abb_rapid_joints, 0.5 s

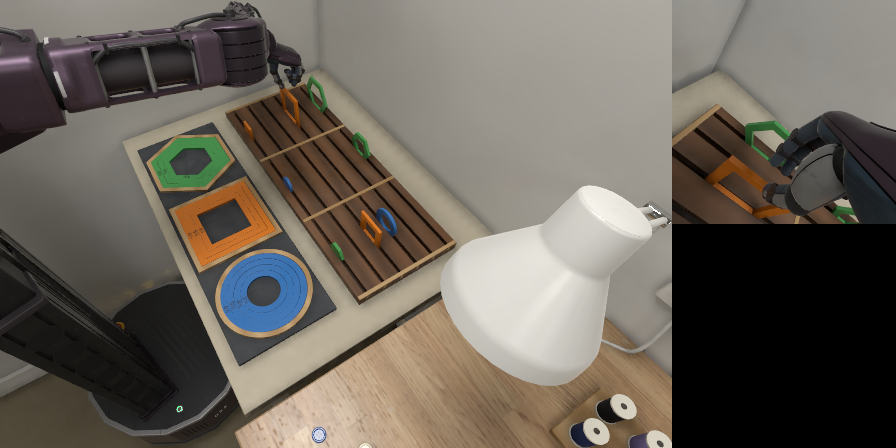R joints 80 19 -105 78 45 -67 91, 606 -49 981, 0 0 -100, 96 -26 0, 15, tips 13 25 105, 20 53 106, 5 53 105, -8 34 55, -18 33 50. Torso joints 795. Base. Camera 78 -711 1567, 42 40 -82, 68 -73 -1
MoveAbsJ [80.2,19.1,-104.5,78.3,44.6,-67.0,91.4], vmax, fine, tool0;
g_MoveTo 15.3;
Set_thumb [12.9,25.1,104.5];
Set_index [19.9,52.9,105.6];
Set_middle [5.0,53.0,105.3];
Set_ring [-8.4,33.6,55.4];
Set_little [-18.1,32.8,50.2];
Set_torso [794.7];
Set_base [0.0,0.0,0.0];

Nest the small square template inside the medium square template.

MoveAbsJ [77.4,18.5,-105.1,76.4,41.6,-65.0,92.4], vmax, fine, tool0;
g_MoveTo 0.0;
Set_thumb [13.0,33.7,104.6];
Set_index [20.1,42.1,105.9];
Set_middle [5.0,44.1,105.5];
Set_ring [-8.5,33.6,55.4];
Set_little [-17.9,32.8,50.3];
